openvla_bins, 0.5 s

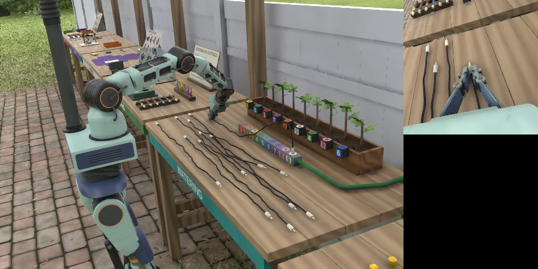R 53 -96 2209, -22 45 87, 91 -22 34, 10. Base. Camera 1595, -9 -93 -36

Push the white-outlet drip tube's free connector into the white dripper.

141 100 89 107 114 74 0 128 128 128
